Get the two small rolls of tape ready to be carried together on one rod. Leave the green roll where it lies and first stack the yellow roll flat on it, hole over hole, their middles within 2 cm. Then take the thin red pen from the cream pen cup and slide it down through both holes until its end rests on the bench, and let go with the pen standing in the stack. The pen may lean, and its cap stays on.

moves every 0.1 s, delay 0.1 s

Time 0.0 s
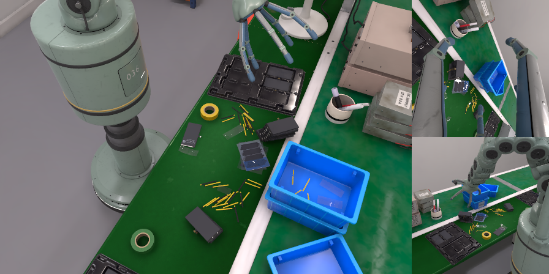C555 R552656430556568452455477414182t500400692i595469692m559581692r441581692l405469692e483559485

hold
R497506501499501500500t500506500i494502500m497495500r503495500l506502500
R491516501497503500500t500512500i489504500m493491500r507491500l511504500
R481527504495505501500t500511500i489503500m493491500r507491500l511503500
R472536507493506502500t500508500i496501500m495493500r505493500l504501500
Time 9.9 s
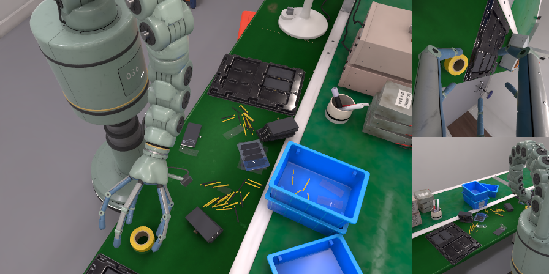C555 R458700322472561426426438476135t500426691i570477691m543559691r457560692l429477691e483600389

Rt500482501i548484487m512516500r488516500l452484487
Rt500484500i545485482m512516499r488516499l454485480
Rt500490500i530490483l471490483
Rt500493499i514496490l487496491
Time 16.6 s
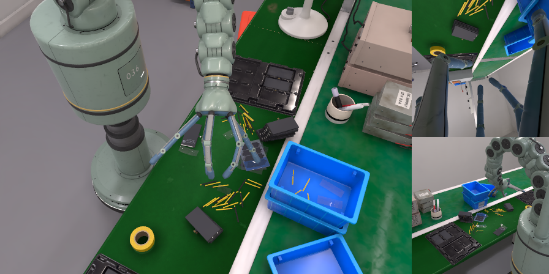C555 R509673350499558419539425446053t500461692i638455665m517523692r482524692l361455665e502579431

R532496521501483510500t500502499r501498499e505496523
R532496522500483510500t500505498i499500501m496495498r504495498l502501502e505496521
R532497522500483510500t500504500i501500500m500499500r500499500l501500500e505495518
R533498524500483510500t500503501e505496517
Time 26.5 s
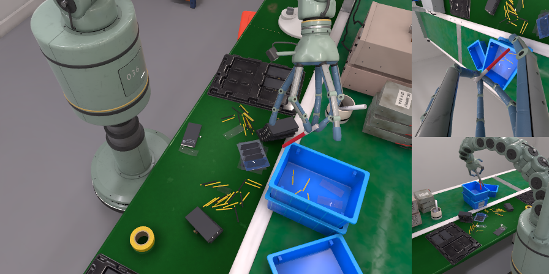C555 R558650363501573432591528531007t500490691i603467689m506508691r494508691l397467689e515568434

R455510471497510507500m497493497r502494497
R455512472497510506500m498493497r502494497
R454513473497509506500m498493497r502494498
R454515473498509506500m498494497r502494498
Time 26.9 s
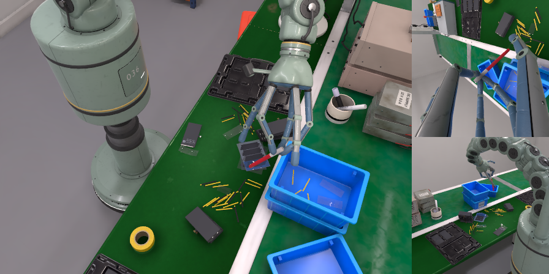C555 R538653350485569429592537516007t500490691i603467689m506508691r494508691l397467689e512570427

R455515473499509505500m498493498r502494498
R455516474499508505500m498493498r502494498
R454516474499508505500m498493498r502494498
R453516474499508505500m498493497r502493498
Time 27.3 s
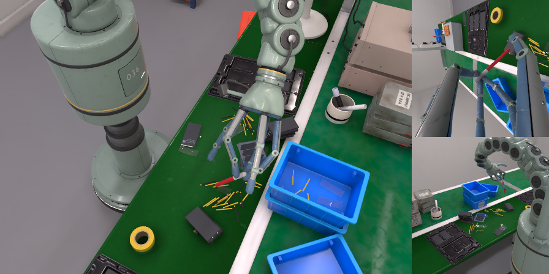C555 R518660339472566430590544504007t500490691i603467689m506508691r494508691l397467689e509574418

R453516474499508505500m498493497r502493498
R454516474499508505500m498493497r502493498
R455516474499508505500m498493497r502494497
R454518474499508504500m498493497r502493497
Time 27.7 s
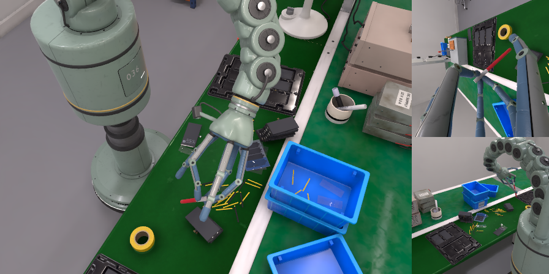C555 R498666328459562433586550494007t500490691i603467689m506508691r494508691l397467689e505580407

R455520475498508504500m498493497r502493497
R461524477498507504500m498493498r501494498
R470527482499505503500m498493498r501494498
R481526490500503502500m498493498r501494498
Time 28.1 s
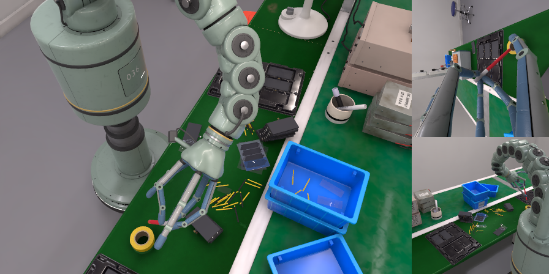C555 R479674317448558438582555483007t500490691i603467689m506508691r494508691l397467689e500589394

R492520496m498493497r501493498
R499512500m498493497r501493498
Rm498492497r501493498
Rm498493497r501493498
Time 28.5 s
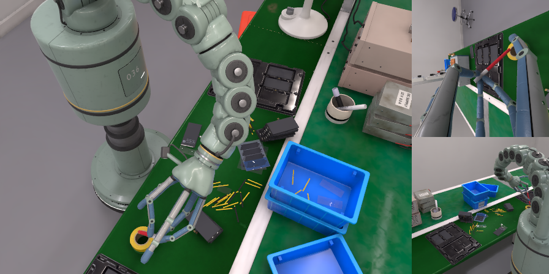C555 R474683315445557439580557480007t500490691i603467689m506508691r494508691l397467689e499597390

Rm498493497r501493497
Rm499493497r501493497
Rm499493497r501493497
Rm499492497r501493498
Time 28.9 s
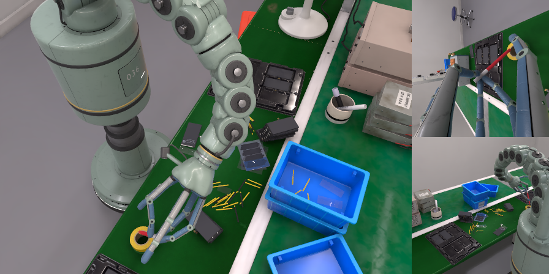C555 R474683315445557439580556481007t500490691i603467689m506508691r494508691l397467689e499597390

Rm499492498r501493498
Rm499492498r501493498
Rm499492498r501493498
Rm499492497r501493498
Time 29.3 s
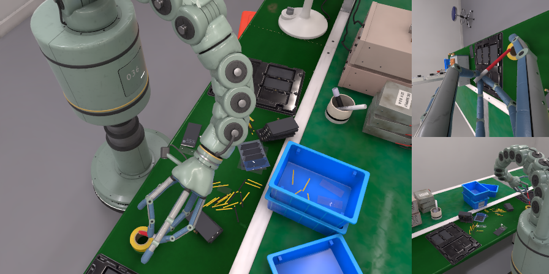C555 R474683315445557439580556481007t500490691i603467689m506508691r494508691l397467689e499597390

Rt500508497m499492497r501493498
R500503500m499492497r501493498
R499508500m499492497r501493497
R498513500m499492498r500493498
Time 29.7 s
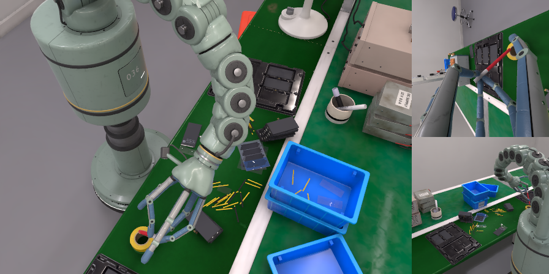C555 R474683315445557439580556481007t500490691i603467689m506508691r494508691l397467689e499598390

R498516500m499492498r500493498
R499517501m499492497r500493498
R499517501m499492497r500493498
R498517502m499492497r500493498
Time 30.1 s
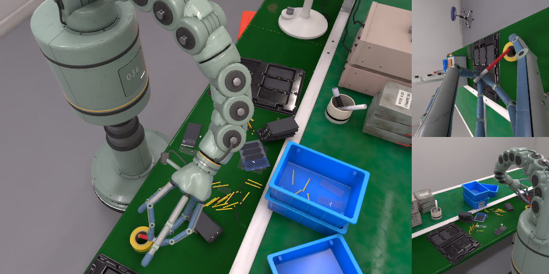C555 R473690315445557439580556480007t500490691i603467689m506508691r494508691l397467689e499603389

R497517503m500492497r500493498
R496516503m500492497r500492498
R497514502m500492497r500492498
R497512501m500492498r500493498
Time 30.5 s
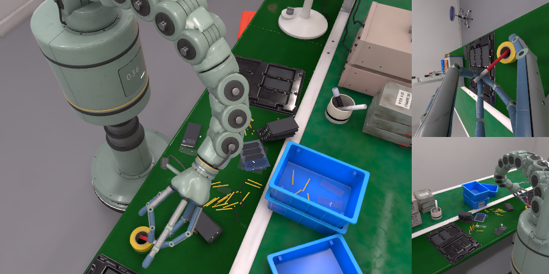C555 R472697316445557439580556480007t500490691i603467689m506508691r494508691l397467689e499609388

R498508501m500492498r500493498
R499505501m500492498r500493498
Rm500492497r500493498
Rm500492497r500492498
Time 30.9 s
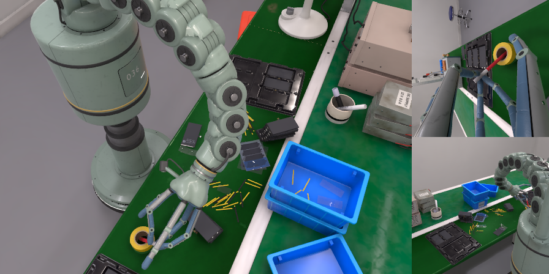C555 R472701316445557439580556480007t500490691i603467689m506508691r494508691l397467689e499612388

Rm500492497r500492497
Rt500509497m500492498r500492498
Rt500507497m500494498r500494498
R500500501t500502499m500498499r500498499
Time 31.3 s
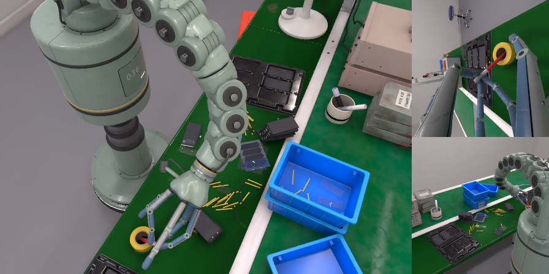C555 R472701316445557439580556481007t500490691i603467689m506508691r494508691l397467689e499612388

Rt500499500m500501500r500501500
R501499501t500499500m501501500r499501500
R501498502t500498500m501502500r499502500
R504496504t500498500m501502500r499502500
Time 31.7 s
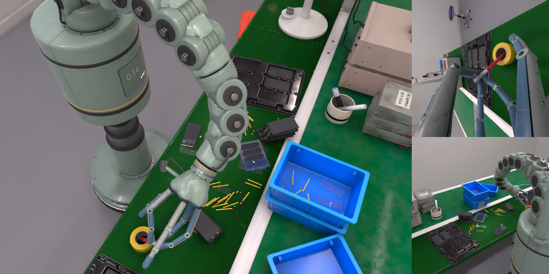C555 R472700317445557439580556481010t500488691i603467689m507509691r493509691l397467689e499612388

R507492507t500495500i506498497m503504500r497505500l494498497
R511486511t500490500i520494489m506509500r494509500l481494490
R513480514t500488500i526491483m507510500r493510500l480494489
R514474514i522493484l481494487
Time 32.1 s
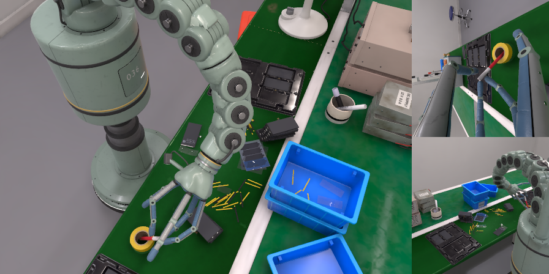C555 R475696321446557439581556481027t500479691i617462682m512516691r488516691l384462682e501608391

R512470513i514495488l484495487
R510469511i508497493l487496490
R507471509i505498496l492497494
R505478506
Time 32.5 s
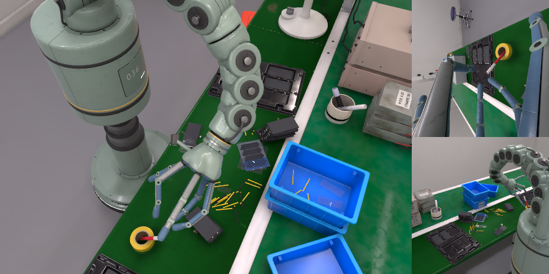C555 R480684326446557439581556481039t500474691i636456667m515521691r485521691l363456667e504597398

R504484504l500500499
Rl498499498
R501498501l496499496
R500500500
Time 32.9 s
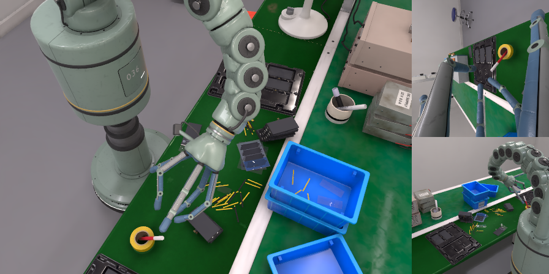C555 R481678327445557439581556481039t500474691i638455666m515521691r485521691l364456668e504592400

Rl498499498
Rl497499497
hold
Rl499500498
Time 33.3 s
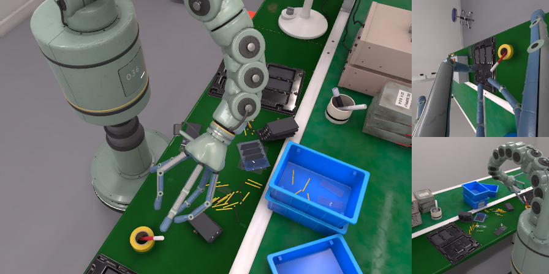C555 R481678327445557439580556481039t500474691i638455666m515521691r485521691l363455667e504592400

Rl498499498
Rl496499496
hold
Rl498499498
